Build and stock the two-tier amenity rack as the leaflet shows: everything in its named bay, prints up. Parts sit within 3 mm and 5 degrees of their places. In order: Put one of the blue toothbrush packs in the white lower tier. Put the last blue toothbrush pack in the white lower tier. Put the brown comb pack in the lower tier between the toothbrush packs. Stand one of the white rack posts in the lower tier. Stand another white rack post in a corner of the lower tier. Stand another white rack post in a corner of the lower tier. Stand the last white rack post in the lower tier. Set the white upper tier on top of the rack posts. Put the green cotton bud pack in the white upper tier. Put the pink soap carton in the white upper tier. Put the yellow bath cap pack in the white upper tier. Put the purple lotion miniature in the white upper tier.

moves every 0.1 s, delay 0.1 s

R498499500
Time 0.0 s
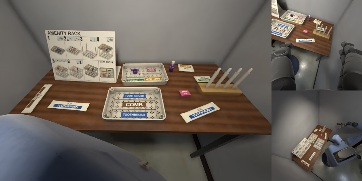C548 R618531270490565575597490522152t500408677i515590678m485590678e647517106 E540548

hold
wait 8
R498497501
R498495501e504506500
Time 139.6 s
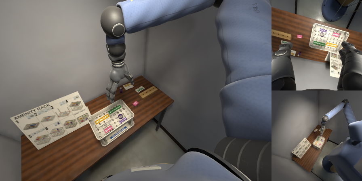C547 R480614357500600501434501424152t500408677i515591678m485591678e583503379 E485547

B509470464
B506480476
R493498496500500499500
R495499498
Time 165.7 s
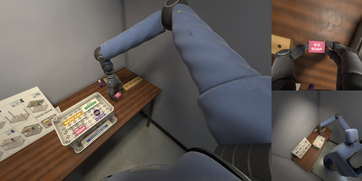C547 R462663393514599491446501416051t500463677i515536678m485536678e544524387 E485547

R497456484515476514500e540464490
R495460482516476513500e537470490
R494464480516474510500
R492465479514473507500
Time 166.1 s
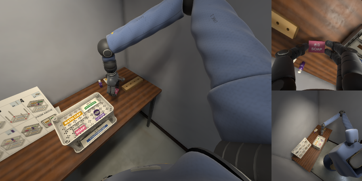C547 R460646388494599514475512404051t500463677i515536678m485536678e560508384 E485547

R491467477512471502500
R490468475510470498500e504475490
R488471473508469496500e496474489
R486472471506469494500
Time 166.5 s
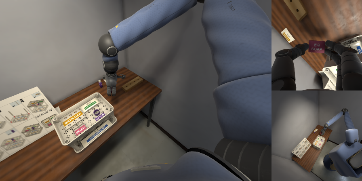C547 R457632380481595526515529406051t500463677i515536678m485536678e564498379 E485547

R486476470505469493500
R487478470505469492500
R486481469506469493500e487481490
R485484468505469493500e485482490
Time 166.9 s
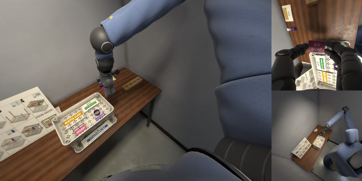C547 R451622368478594525558533425051t500463677i515536678m485536678e559488375 E485547

R485486466505469493500e484484491
R484488466506469494500e483487492
R484490466506469495500e482489492
R484492464506468494500e480490493
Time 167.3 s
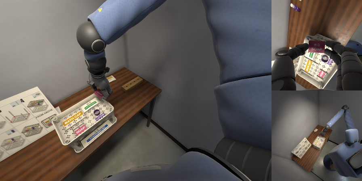C547 R446617357477595523584531456051t500463677i515536678m485536678e551479370 E485547

R483495463505469494500e477492493
R482498462505469494500e474494493
R482500460504469493500e470494492
R482502458504469492500e464495490
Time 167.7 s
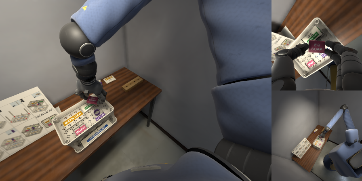C547 R439614340475595520597524506051t500463677i515536678m485536678e540474366 E485547

R481506457504469491500e457497488
R480510454504469490500e449498485
R481514454504472491500e445500482
R483516456504476493500
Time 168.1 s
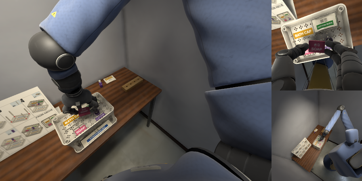C547 R431617322480597515586510550051t500463677i515536678m485536678e521472360 E485547

R488514466504483495500
R493510478502489497500
R497504489
R499501496
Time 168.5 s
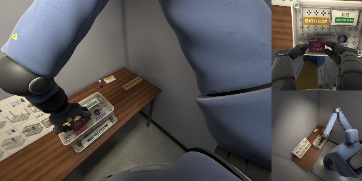C547 R427623309484597516571500571051t500463677i515536678m485536678e504472353 E485547

R500499499500500501500
hold
hold
hold
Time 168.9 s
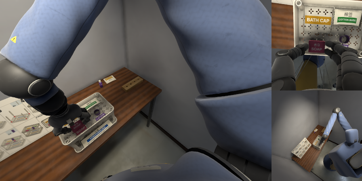C547 R426624308483597515570501572051t500463677i515536678m485536678e503473353 E485547

hold
hold
R498506500500500499500
R498513500500500498500
R498516500
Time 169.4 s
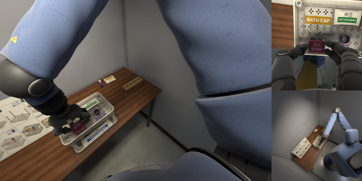C547 R426624308483597515570501572051t500463677i515536678m485536678e502473353 E485547

R498514499
R499512499
R500511498t500504499m500497499
Rt500501500i500499500m500499500e497504501
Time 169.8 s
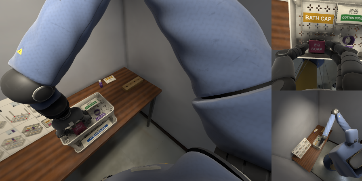C547 R426631308485598515570500572051t500463677i515536678m485536678e498478354 E485547

Rt500499500i500501500m500501500
R499499499t500498500i500502500m500502500
Rt500497500i500504500m500504500
Rt500496500i500505500m500505500
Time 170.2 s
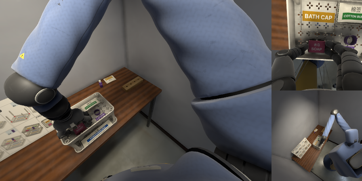C547 R426633308485598515570500572054t500461677i515537678m485538678e497479354 E485547

Rt500496500m500504500
hold
R500499499
hold
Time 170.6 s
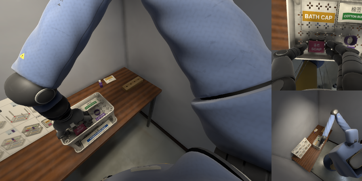C547 R426633308485598515570500572062t500457677i515542678m485542678e497479354 E485547

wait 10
R499500499495500495500
R498501499490500490500
R497501500489499489500
R498501500491499491500
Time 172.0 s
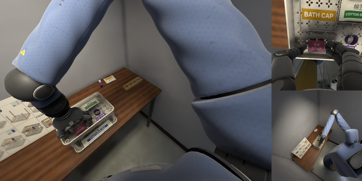C547 R426633308491599509570500572062t500457677i515542678m485542678e498481357 E485547

R499500498494500494500
R499499498498500498500
R499499498
Rt500505500i500496500m500496500
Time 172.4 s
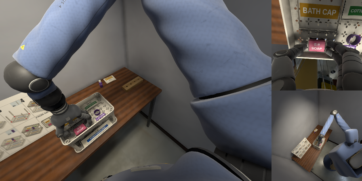C547 R426634307500600499569500572062t500457677i515542678m485542678e499484358 E485547

Ri500495500m500495500
Rt500505500i500495500m500495500
Rt500506500i500495500m500495500
Rt500506500i500495500m500495500
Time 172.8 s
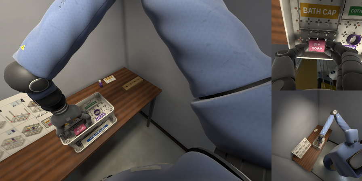C547 R426634308500600500569500572054t500461677i515538678m485538678e499484358 E485547

Rt500501500i500495500m500495500
Rt500503499i500498499m500498499
Ri500498499m500498499
hold
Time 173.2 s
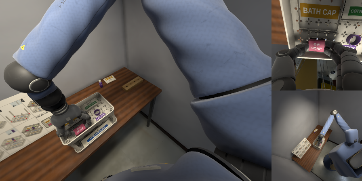C547 R426634308500600500569500572051t500462677i515536679m485536679e499484358 E485547

Rt500504499
hold
R499499500
R499499501500501500500t500502500
Rt500501500i500499500m500499500
Rt500499500i500501500m500501500
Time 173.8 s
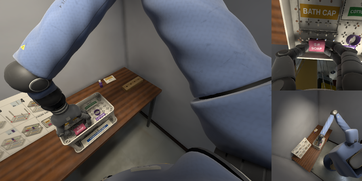C547 R425634308500600500570500572050t500463677i515536678m485536678e499484359 E485547

Rt500498500i500503500m500503500
Rt500496500i500504500m500504500
Rt500495500i500505500m500505500
Rt500495500i500504500
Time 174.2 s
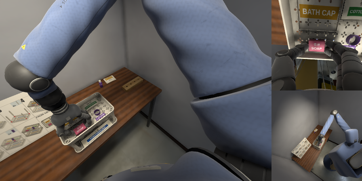C547 R425634308500600500570500572055t500461677i515538678m485539678e499484359 E485547

hold
hold
hold
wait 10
R499491499
